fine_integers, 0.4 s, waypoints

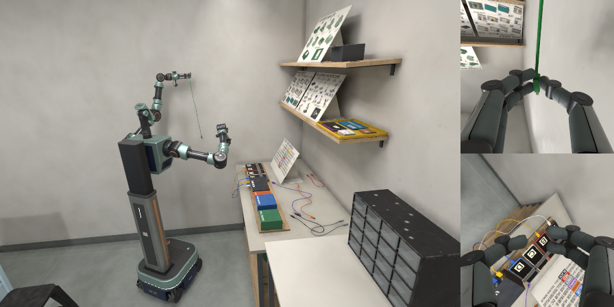R 517 -413 1122, 50 13 -86, 87 -14 48, 24, tips 0 -21 130, 12 20 131, -12 20 130. L 578 -81 1722, 68 -74 -3, 74 68 0, 3, tips 0 10 145, 12 -10 146, -12 -10 147. Base. Camera -1220 -1296 1800, 84 41 -35, 41 -91 -8
51694,-41257,112203,20897,18824,6858,2408,0,-2122,12964,1152,1989,13073,-1151,2003,13045,57811,-8080,172207,6570,15037,-6421,262,0,950,14504,1152,-1025,14635,-1152,-1019,14723,0,0,0

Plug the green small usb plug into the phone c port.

52252,-33962,112108,22430,17892,10127,2372,0,-2105,12892,1152,1972,13067,-1151,2015,13036,57740,-8280,172265,6703,14990,-6616,0,0,-378,13888,1152,-8,14221,-1152,191,14216,-32,37,11
